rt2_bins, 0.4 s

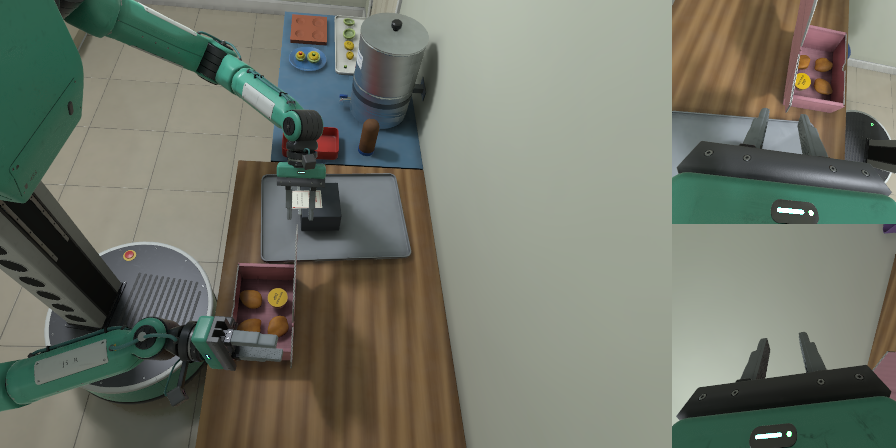R 607 -291 320, 98 2 19, 19 -13 -97, 41. L 595 71 191, 10 -63 -77, -99 -14 -1, 40. Base. Camera 673 -495 1043, 1 55 -84, 99 12 9

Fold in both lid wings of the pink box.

0 147 123 93 170 209 121 161 128 128 128 128 128 128 162 128 128 128
